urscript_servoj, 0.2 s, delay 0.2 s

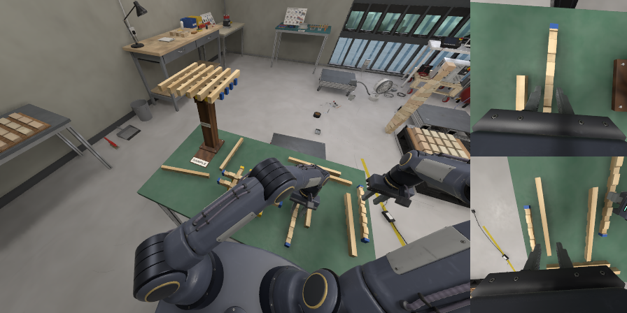R joints 22 22 -9 92 -17 56 -10, 421 -454 192, 0 0 -100, 21 98 0, 30. L joints -52 84 -13 55 10 72 29, 376 -212 49, -30 8 -95, 25 97 0, 30. Torso joints 540. Base. Camera 49 12 771, 64 13 -76, 20 -98 0
servoj([0.3856, 0.3854, -0.1592, 1.6132, -0.2943, 0.9844, -0.1769]) # right
rq_move(185) # right
servoj([-0.8994, 1.4649, -0.2277, 0.9625, 0.1780, 1.2517, 0.5093]) # left
rq_move(185) # left
set_torso([0.540])
set_base([0.000, 0.000, 0.0000])

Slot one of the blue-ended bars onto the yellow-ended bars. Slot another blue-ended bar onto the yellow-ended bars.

servoj([-0.8882, 1.4972, -0.2260, 0.9563, 0.1767, 1.2247, 0.5025]) # left
set_base([0.000, 0.000, -0.0006])
